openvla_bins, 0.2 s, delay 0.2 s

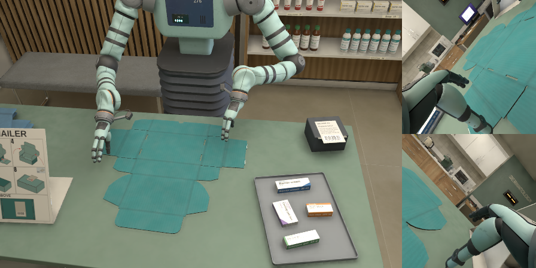R -334 73 1274, -3 98 22, -12 22 -97, 81, tips 13 -10 103, 18 89 104, 3 90 105. L 100 -9 1363, -3 85 52, 36 -47 80, 81, tips 13 11 103, 18 -89 104, 3 -90 105. Base. Camera 967, -4 -75 -67

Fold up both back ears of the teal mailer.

126 128 129 128 128 127 255 128 128 128 128 128 128 128 128 128 126 127 128 128 128 127 255 128 128 128 128 128 128 128 128 128 128 128 128
